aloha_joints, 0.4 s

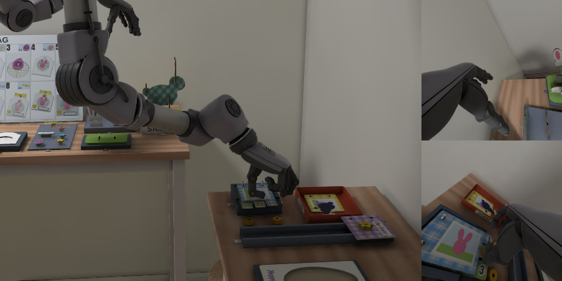R joints -13 12 80 -29 -47 67, 362 -441 39, -2 -8 -100, 69 -73 5, 18, tips 15 23 109, 23 69 110, 5 43 74, -11 40 66, -27 38 59. L joints 23 23 88 24 -74 -1, 593 424 282, 0 0 -100, -100 0 0, 96, tips 15 12 123, 26 -105 124, 5 -106 125, -16 -106 122, -40 -102 103. Torso joints 731. Base. Camera -656 -1325 609, 65 69 -31, 73 -68 0
[0.399, 0.409, 1.531, 0.413, -1.288, -0.017, 1.00, 0.015, 0.012, 0.123, 0.026, -0.105, 0.124, 0.005, -0.106, 0.125, -0.016, -0.106, 0.122, -0.040, -0.102, 0.103, -0.221, 0.211, 1.389, -0.501, -0.816, 1.168, 0.19, 0.015, 0.023, 0.109, 0.023, 0.069, 0.110, 0.005, 0.043, 0.074, -0.011, 0.040, 0.066, -0.027, 0.038, 0.059, 0.731, 0.000, 0.000, 0.000]

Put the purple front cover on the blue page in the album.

[0.399, 0.409, 1.531, 0.413, -1.288, -0.017, 1.00, 0.015, 0.012, 0.123, 0.026, -0.105, 0.124, 0.005, -0.106, 0.125, -0.016, -0.106, 0.122, -0.040, -0.102, 0.103, -0.237, 0.219, 1.454, -0.472, -0.861, 1.138, 0.20, 0.015, 0.023, 0.108, 0.023, 0.069, 0.110, 0.005, 0.044, 0.074, -0.011, 0.040, 0.066, -0.027, 0.038, 0.059, 0.731, 0.000, 0.000, 0.000]
